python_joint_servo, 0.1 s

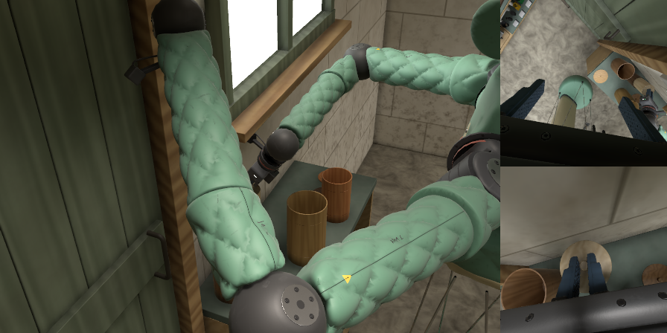R joints 79 29 -96 118 41 -86 93, 714 28 279, 57 0 -82, 0 -100 0, 13. L joints 123 74 -88 115 -66 116 -98, 565 459 717, 0 0 -100, 58 -81 0, 110. Torso joints 770. Camera 23 1156 1220, 43 -71 -55, -87 -49 -4
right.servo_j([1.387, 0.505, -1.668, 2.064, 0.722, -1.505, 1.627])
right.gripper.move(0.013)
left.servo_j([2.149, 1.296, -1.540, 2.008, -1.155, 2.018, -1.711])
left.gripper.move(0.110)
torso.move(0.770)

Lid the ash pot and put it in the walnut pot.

right.servo_j([1.358, 0.500, -1.700, 2.044, 0.678, -1.477, 1.641])
right.gripper.move(0.000)
